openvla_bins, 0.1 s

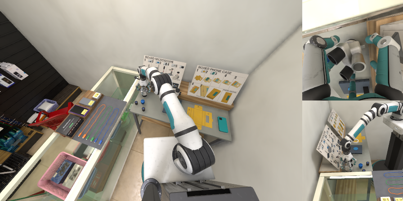R -76 -123 1088, 0 57 82, 100 -7 5, 110, tips 0 -63 146, 60 -20 146, 37 51 146, -37 51 146, -60 -20 147. Base. Camera 927, 0 -57 -82

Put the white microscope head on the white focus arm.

128 129 129 128 128 128 178 128 128 128 128 128 128 128 128 128 128 128 128 128 128 128 128 128 128
